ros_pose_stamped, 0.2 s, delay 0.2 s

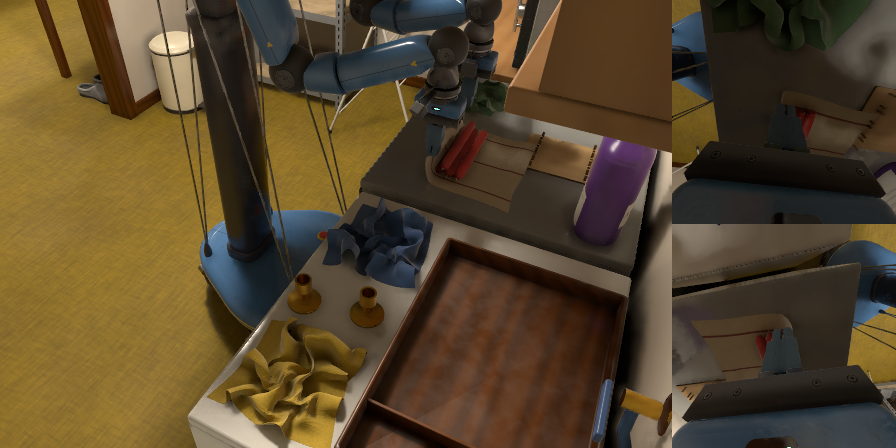R 500 -134 938, 0 0 -100, -100 1 0, 2. L 501 111 930, 0 0 -100, 100 -1 0, 2. Base. Camera 757 -1108 1610, -33 66 -67, 89 45 0
right_pose: {position: {x: 0.4998, y: -0.1339, z: 0.9377}, orientation: {x: 0.705, y: -0.709, z: 0.000, w: 0.002}}
right_gripper: {position: 0.0022}
left_pose: {position: {x: 0.5009, y: 0.1115, z: 0.9297}, orientation: {x: 0.711, y: 0.704, z: 0.000, w: 0.001}}
left_gripper: {position: 0.0022}
base: {forward: 0.0000, left: 0.0000, turn_left: 0.000}

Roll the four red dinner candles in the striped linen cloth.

right_pose: {position: {x: 0.5148, y: -0.1337, z: 0.9365}, orientation: {x: 0.706, y: -0.708, z: 0.001, w: 0.001}}
right_gripper: {position: 0.0032}
left_pose: {position: {x: 0.5147, y: 0.1116, z: 0.9280}, orientation: {x: 0.711, y: 0.704, z: 0.000, w: 0.001}}
left_gripper: {position: 0.0031}
base: {forward: 0.0000, left: 0.0001, turn_left: 0.000}
